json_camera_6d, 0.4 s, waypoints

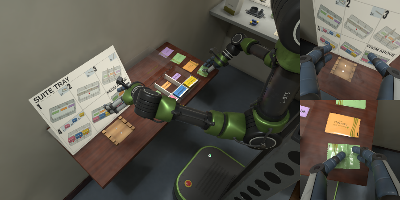R 324 -189 1266, -47 22 85, 43 -79 44, 20, tips 0 -19 146, 12 13 147, -12 24 147. L -141 -5 856, -72 16 67, 37 -73 57, 82, tips 0 50 145, 12 -49 146, -12 -49 147. Base. Camera 895, 2 -62 -79
{"right": {"position": [0.324, -0.189, 1.266], "rotation": [-0.772, -0.573, -0.276, 0.429, -0.789, 0.439], "gripper": 0.020, "thumb": [0.000, -0.019, 0.146], "index": [0.012, 0.013, 0.147], "middle": [-0.012, 0.024, 0.147]}, "left": {"position": [-0.141, -0.005, 0.856], "rotation": [-0.582, -0.667, -0.466, 0.374, -0.728, 0.575], "gripper": 0.082, "thumb": [0.000, 0.050, 0.145], "index": [0.012, -0.049, 0.146], "middle": [-0.012, -0.049, 0.147]}, "base": [0.000, 0.000, 0.000]}

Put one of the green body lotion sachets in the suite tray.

{"right": {"position": [0.324, -0.187, 1.268], "rotation": [-0.856, -0.354, -0.378, 0.218, -0.909, 0.356], "gripper": 0.005, "thumb": [0.000, -0.011, 0.145], "index": [0.012, 0.005, 0.146], "middle": [-0.012, 0.015, 0.146]}, "left": {"position": [-0.141, -0.005, 0.857], "rotation": [-0.582, -0.667, -0.465, 0.374, -0.727, 0.575], "gripper": 0.082, "thumb": [0.000, 0.050, 0.145], "index": [0.012, -0.049, 0.146], "middle": [-0.012, -0.049, 0.147]}, "base": [0.000, 0.000, 0.000]}
